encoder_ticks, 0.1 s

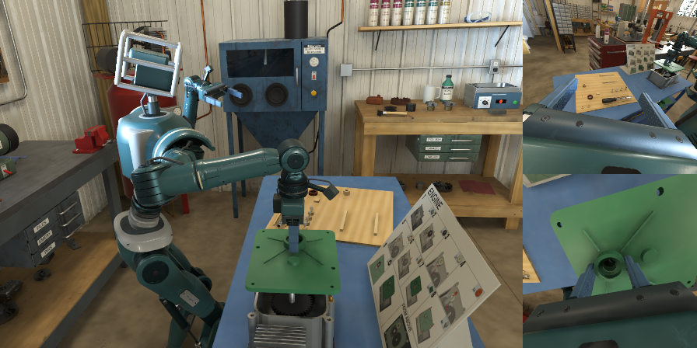R joints 72 125 -65 99 -77 98 13, 166 -624 203, 2 1 -100, -58 -81 -2, 52. L joints 47 40 6 132 -81 82 -3, 365 145 391, 40 -88 -24, -91 -39 -12, 110. Torso joints 391. Base. Camera -262 -1282 682, 44 82 -37, 88 -48 -4
2872,3471,1308,3180,1168,3159,2200,52,2586,2499,2117,3547,1129,2984,2017,110,391,0,0,2048

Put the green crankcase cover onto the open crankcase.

2870,3481,1300,3188,1158,3152,2198,42,2581,2499,2122,3548,1131,2985,2014,110,392,0,0,2048
